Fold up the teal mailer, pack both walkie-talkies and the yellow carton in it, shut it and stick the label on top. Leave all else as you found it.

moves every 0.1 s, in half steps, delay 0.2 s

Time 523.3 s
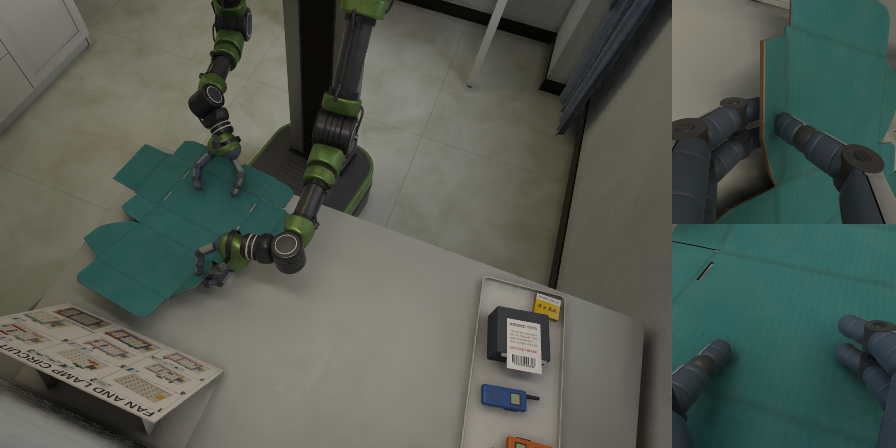C561 R427777432481553418402491517079t500451645i512548647m488547647e431750567 L430757366420556478447452570000t500500641i512485645m488487645e509734448

L558424604437528508500
Rm500502500 L560440614432522508500
L563460621429516505500
L563478623429510505500
L562498622428506507500
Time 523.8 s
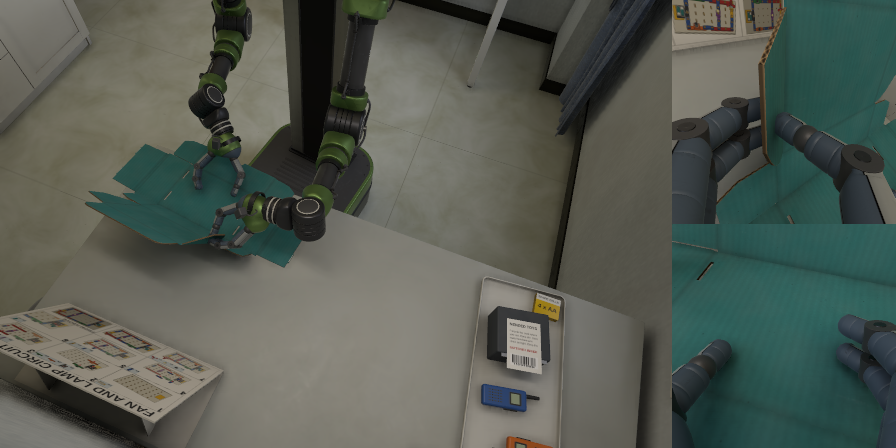C561 R427777432481553418402491517079t500451645i512548647m488548647e431750566 L440745384414542471461481590000t500500642i512486645m488487645e516744465

L560516621430502508500
L557534616430498511500
Rm500503500 L556550610430496511500i500518493m500515493
R501524506 L550566604429492512500
L545576595433490510500
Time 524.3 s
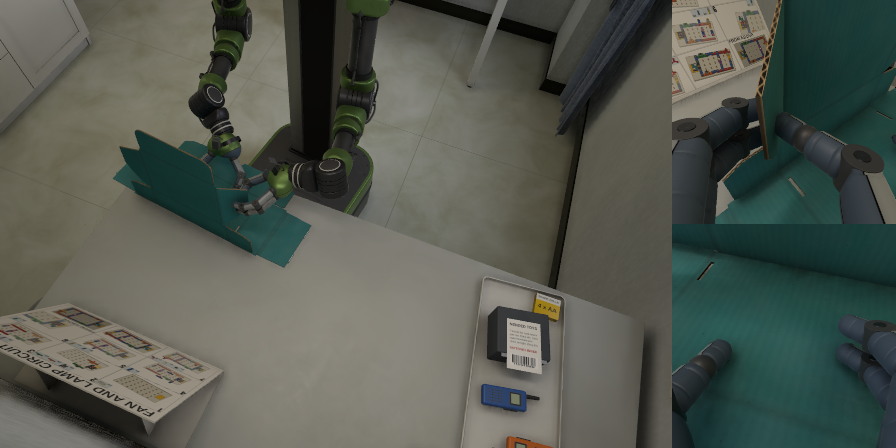C561 R427777432481553418402491517079t500451645i512548647m488548647e431750566 L451748405412519457461522589000t500500642i512486645m488486645e524751496

L532562571451490509500
Rt500494500 L516536539475494504500
L495492494508502496500
L478456456534508490500
L462436427552510486500
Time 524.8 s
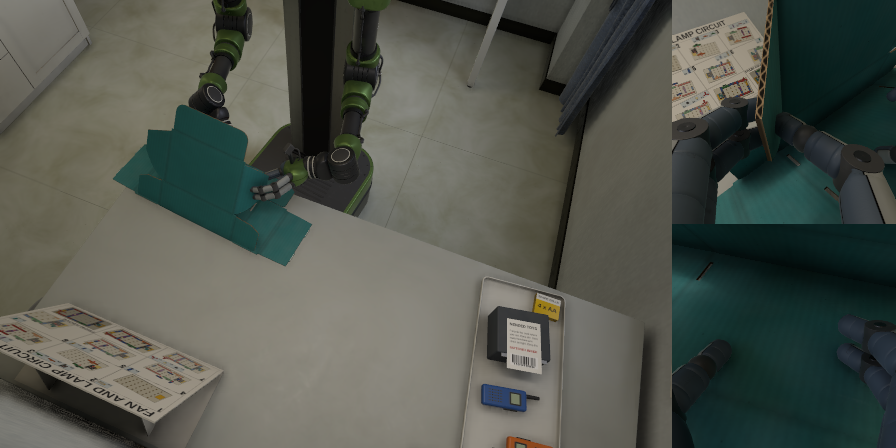C561 R428777432481553418402491517080t500451645i512548647m488548646e431750566 L457756417414500450455544578000t500500642i512485645m488487645e528749516

L453434411563510484500
L448444402568510485500
L444454397571508485500
L440468392571504485500
L439480391569502486500
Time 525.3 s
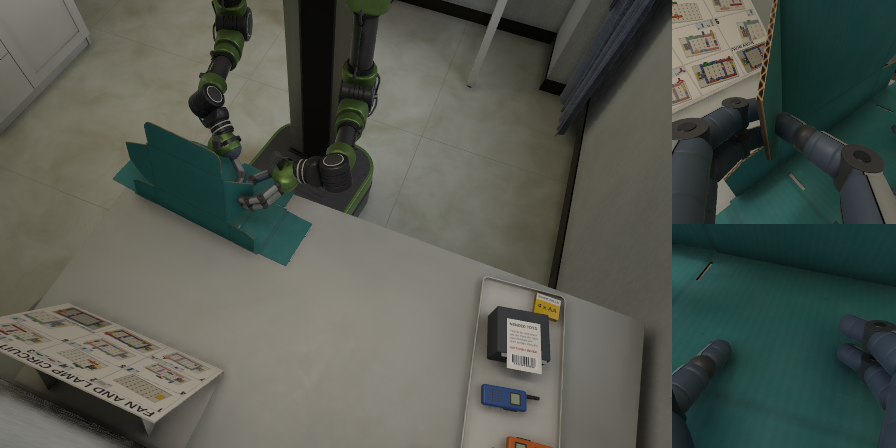C561 R428777432481554418402491517080t500451645i512548647m488548646e431750566 L449746402412525460462515591000t500500642i512486646m488487645e523750489

L437494389569498486500
L441506395567498487500
L455508422550498489500
L471504454529498494500
L485500479
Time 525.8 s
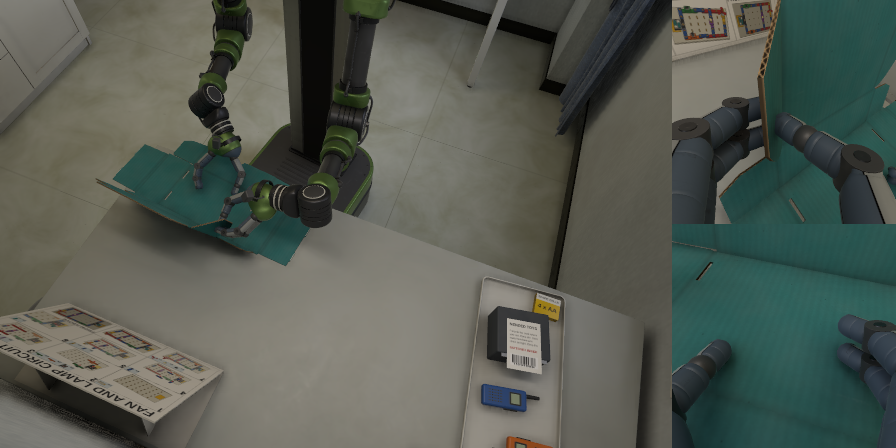C561 R428777432481554418402491517080t500451645i512548647m488548646e431750567 L439745382415547476462478590000t500500641i512485646m488487644e515742461

Rm500502501
hold
hold
L494498498t500488494i500515494m500512496
Lt500496498i500505498m500504499
Lt500501500i500499500m500499500
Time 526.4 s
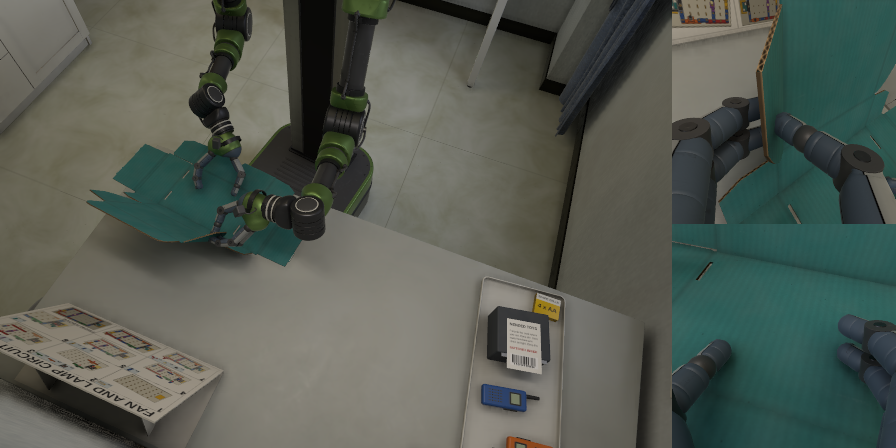C561 R428777432480554418402491517080t500451645i512548647m488548647e431750567 L438746380416550478461474588000t500500641i512485646m488487644e514741458

Lt500502500i500498500m500498500
Lt500503500i500498500m500497500
Lt500504500i500497500m500497500
Lt500520502i500488499m500486500
Lt500526503i500478498m500475500
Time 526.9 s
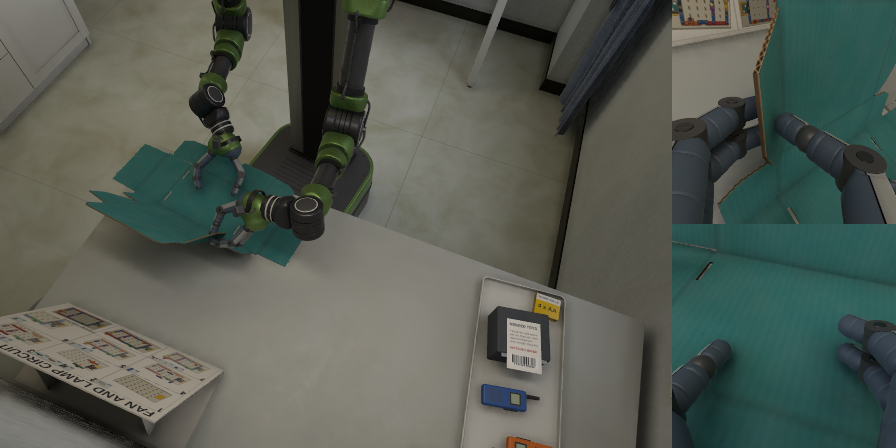C561 R427777432480554418402491517080t500451645i512548647m488548647e431750567 L437746380416549477461474588004t500503642i512482647m488483645e514741458

Rm500503500 Lt500524502i500483499
Lt500515501i500492500m500490501
Lm500502501
Lm500507501
hold
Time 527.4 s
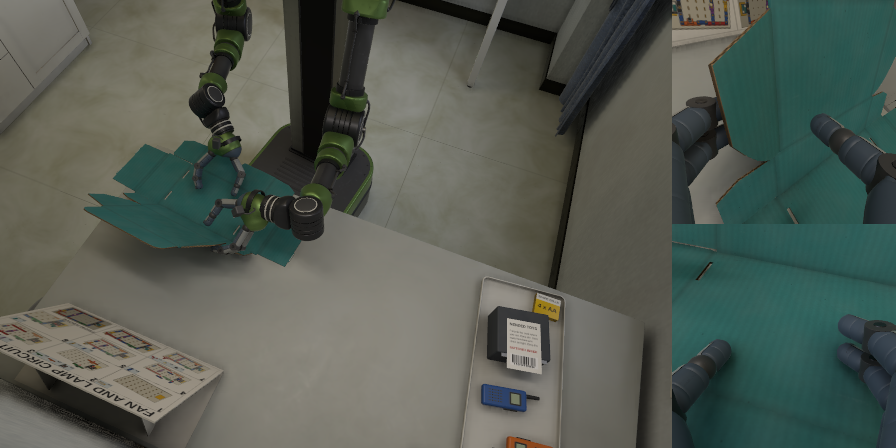C561 R427777432480554418402491517080t500451645i512548647m488548647e431750567 L437746380416549478461474588053t500532645i512462646m488460646e514741458

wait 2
Rt500495501
L506500499500498497500
L532494496499490487500
Rt500494500 L564490494498482476500i500501501m500502500
L586492508499478464500i500503501m500501500
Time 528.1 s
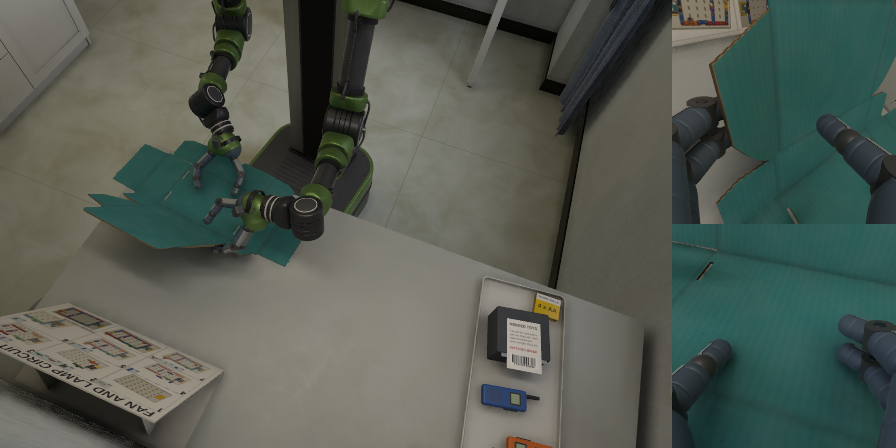C561 R428777432481554418402491517080t500451646i512548647m488548647e431750567 L438746380416550477461474588052t500533645i512463646m488466647e514741458

L588500529502478460500i500504500
Rt500494499 L562516568508486456500
L532532602513492455500
L505544625516496455500
L486552631518496456500
